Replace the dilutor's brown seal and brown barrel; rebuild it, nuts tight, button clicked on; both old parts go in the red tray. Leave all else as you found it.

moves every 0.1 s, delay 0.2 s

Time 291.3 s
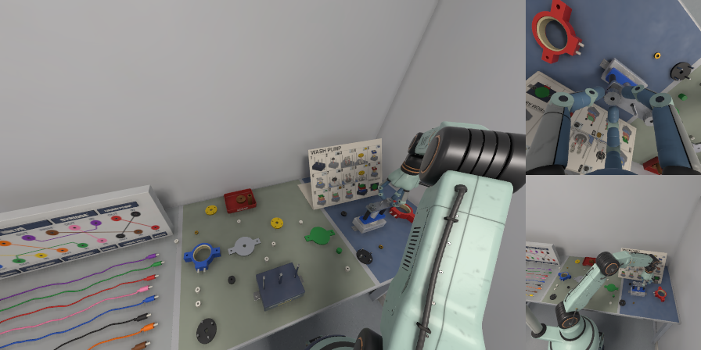C540 R632633370501600500419500442030t500477646i520511647m480511646e584540305

R500500500500498500500
hold
hold
R501500500500501500500t500504500i496498500m504498500
R501500500500502500500
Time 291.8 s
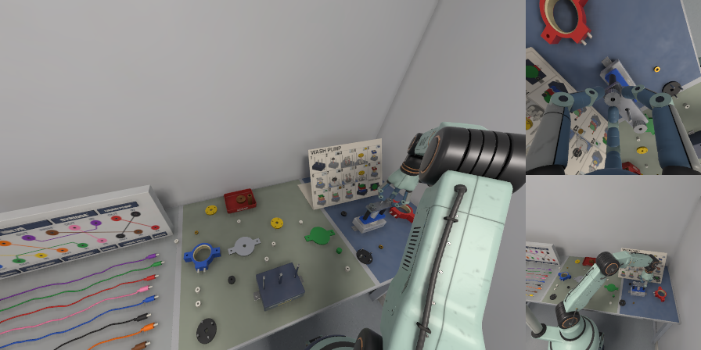C540 R632634370501600500425500433030t500477646i520511647m480511646e584540305

R501500500500503500500i495498500m504498500
R500500500500508500500t500504500i495497500m504498500
R500500500500526500500t500504500i500500499m504498500
R500500500500545500500t500501500i498499499m501499499
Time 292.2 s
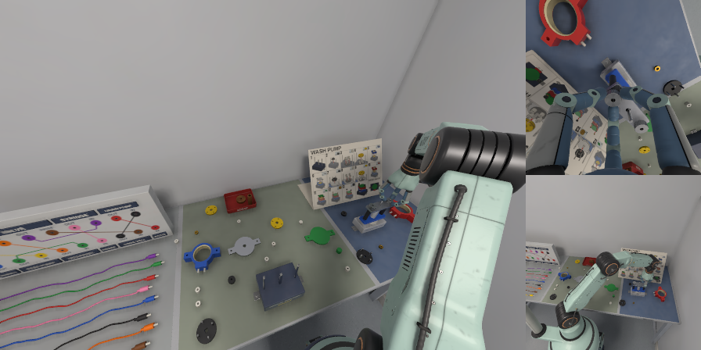C540 R633634370501600500421500439023t500480646i516510647m483510647e584540305

R500501500500553500500t500503498i492497496m505496497
R500501500500555499500t500507496i487494494m509493494
R500500500500556499500t500509496i485493493m512491494
R500500500500555500500i487493494
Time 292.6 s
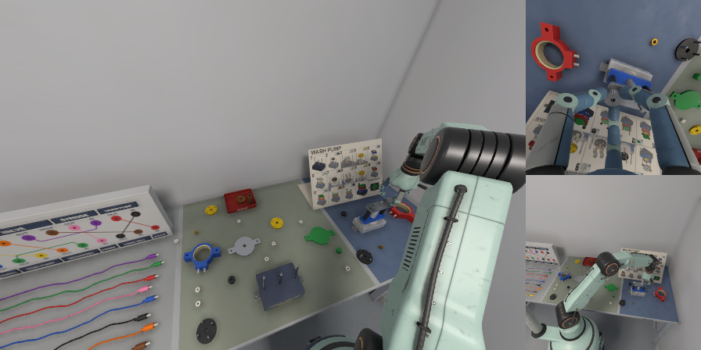C540 R633634370500600500400500498021t500481646i516509647m484510646e585541305

R501500500500555500500m511492494
R501500500500555499500
R500500500500555499500
R500500500500556500500
